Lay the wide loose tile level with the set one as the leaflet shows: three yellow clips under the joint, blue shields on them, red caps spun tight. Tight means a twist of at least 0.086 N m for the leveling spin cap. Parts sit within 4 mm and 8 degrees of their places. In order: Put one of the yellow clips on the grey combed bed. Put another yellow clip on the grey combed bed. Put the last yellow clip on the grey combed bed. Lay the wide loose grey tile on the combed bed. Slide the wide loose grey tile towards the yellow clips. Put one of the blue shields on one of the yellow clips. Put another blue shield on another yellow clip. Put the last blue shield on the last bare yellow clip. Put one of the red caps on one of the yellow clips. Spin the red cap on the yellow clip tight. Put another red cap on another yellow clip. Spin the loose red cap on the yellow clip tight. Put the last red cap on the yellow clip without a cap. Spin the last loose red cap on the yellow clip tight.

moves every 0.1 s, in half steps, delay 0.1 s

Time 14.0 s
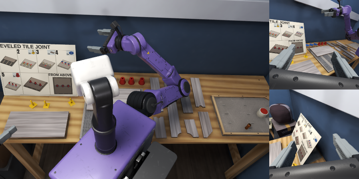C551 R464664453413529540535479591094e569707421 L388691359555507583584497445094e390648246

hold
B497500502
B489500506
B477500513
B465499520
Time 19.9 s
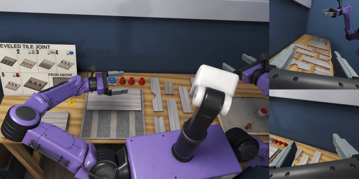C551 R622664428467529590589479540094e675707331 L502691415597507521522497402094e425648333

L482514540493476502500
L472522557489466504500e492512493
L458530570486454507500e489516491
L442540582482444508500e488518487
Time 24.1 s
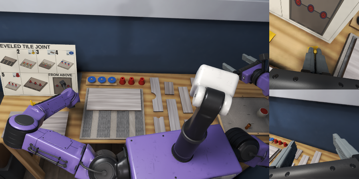C551 R622664428467529590589479540094e675707331 L427755430481584551594500534007e420663333

L552426489501512498500
L595442479500520500500
L631468470498526499500
L648484469500530500500
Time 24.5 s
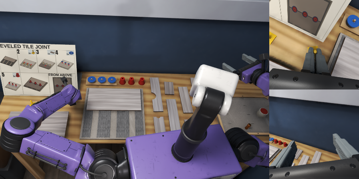C551 R622664428466529590589479540094e675707331 L432746428484584552596500530007e419660329

L655494467498532499500
L656496466500532500500
L658498464500532500500
L656498463500532500500
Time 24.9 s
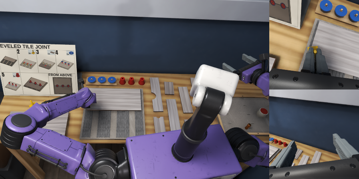C551 R622664428467529590589479540094e675707331 L455744424492584554599500514007e421657332

L658498464500534497500
L658498464500534497500
L658498464500534497500
L658498464500534500500
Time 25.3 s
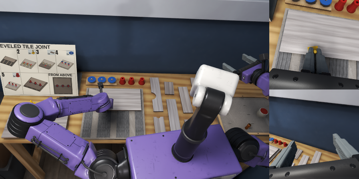C551 R622664428467529590589479540094e675707331 L479743418501584554600500497007e425654340

L655500464500532500500
L648504466500530500500
L617524471500524497500
L584538480500518497500
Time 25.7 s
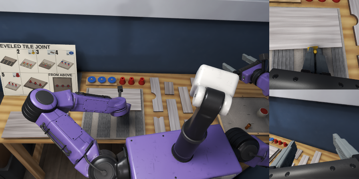C551 R622664428467529590589479540094e675707331 L503743412510584553598501480007e434651353

L544538488
hold
L507510498
hold
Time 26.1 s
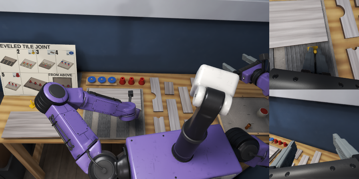C551 R622664428467529590589479540094e675707331 L513749410515584552596500473007e440654360

hold
hold
L496508505
L492516506
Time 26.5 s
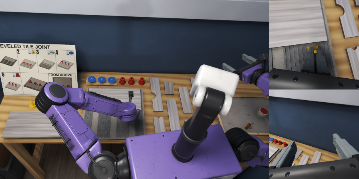C551 R622664428466529590589479540094e675707331 L514749410515584552596500472007e440654361

L492520506500498503500
L495520506
L497514503
L499508502500500500500
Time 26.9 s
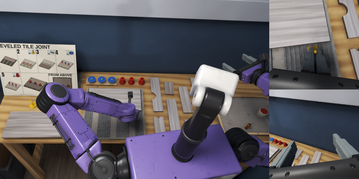C551 R622664428467529590589479540094e675707331 L513751411514584552596501473007e440656362

hold
hold
hold
L500500500
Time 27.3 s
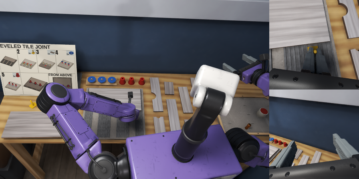C551 R622664428466529590589479540094e675707331 L513751411514584553596501473007e440656362

L500494500
L501492498
hold
hold
L500500497
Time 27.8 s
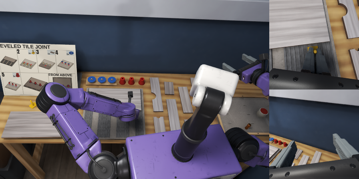C551 R622664428467529590589479540094e675707331 L513751411514584552596500473007e440655362

L500506500
L499514502
hold
hold
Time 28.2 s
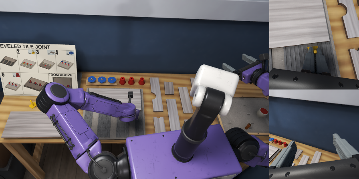C551 R622664428466529590589479540094e675707331 L513751411514584552596500473007e440656362

hold
hold
L499502507
L500502516
L500502524
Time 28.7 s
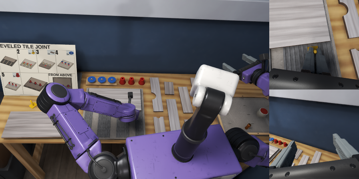C551 R622664428466529590589479540094e675707331 L513752411514584552596500473007e440656362

L499502528
L498502530
L498502530
hold
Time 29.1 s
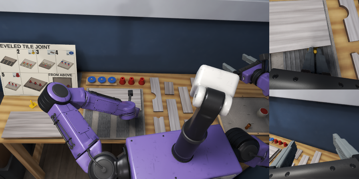C551 R622664428467529590589479540094e675707331 L513752414515584552596500473007e441657363

L498502514
hold
hold
hold
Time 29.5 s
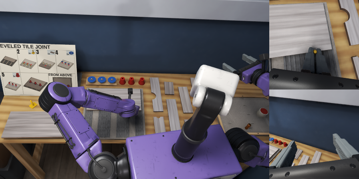C551 R622664428467529590589479540094e675707331 L513752417515584552596500473007e441657363

L500500503500500500517
hold
hold
hold
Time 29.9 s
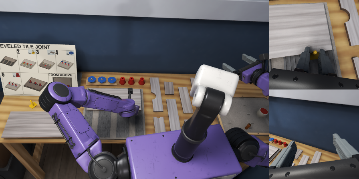C551 R622664428467529590589479540094e675707331 L513752417515584552596500473024e441657363

L501494498
L498468499
L492440501501498498500
L458432506501488496500e466462447
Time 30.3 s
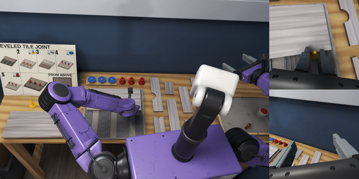C551 R622664428466529590589479540094e675707331 L513750417515584552596500473024e441656363

L420446510501478490504e442478426
L383468513502470486500e427500410
L364484517502464483503
L355492518503462481500
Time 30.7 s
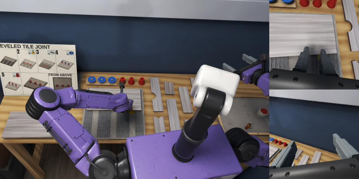C551 R622664428466529590589479540094e675707331 L501742419513583554599495483031e434652354

L354492517504460483504
L353486511506460484500
L352482507507462485504
L351478501508466491500
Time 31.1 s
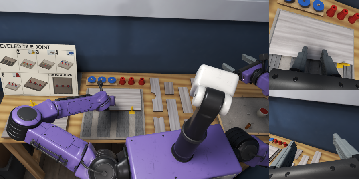C551 R622664428466529590589479540094e675707331 L479740422509581559599486504039e423657338

L351480496507470495503
L352482491503476500500
L353488487499482504500
L351494486496488507500
